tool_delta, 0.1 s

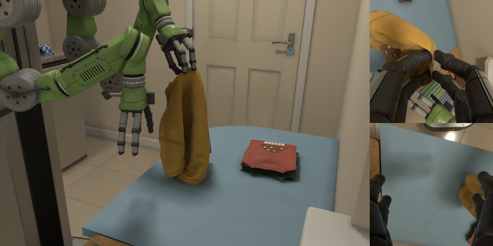R -132 374 847, 0 100 0, 18 0 98, 126, tips 18 -74 147, 18 74 147, -18 74 147, -18 -74 147. L 7 222 1032, 43 76 -48, 42 -64 -64, 0, tips 18 9 148, 18 -7 148, -18 -7 148, -18 7 148. Base. Camera 574, 0 36 93, 100 0 0

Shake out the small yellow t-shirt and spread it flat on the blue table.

R500500500500500500500 L499519474496509486501t501471482i500540471m500540470r500458470
